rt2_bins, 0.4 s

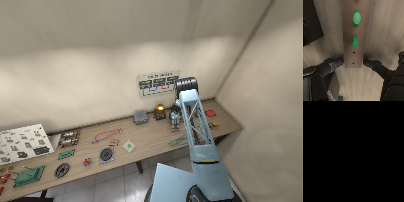R 727 177 813, -10 13 -99, -89 -45 3, 53, tips 0 -39 163, 30 124 157, 0 37 165, -30 125 157. Base. Head 15 45. Camera 18 225 1828, 68 19 -71, 27 -96 0

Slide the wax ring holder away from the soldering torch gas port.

0 128 128 127 128 127 128 179 128 127 131 128 123 132 128 126 130 128 122 133 128 128 128 128 128
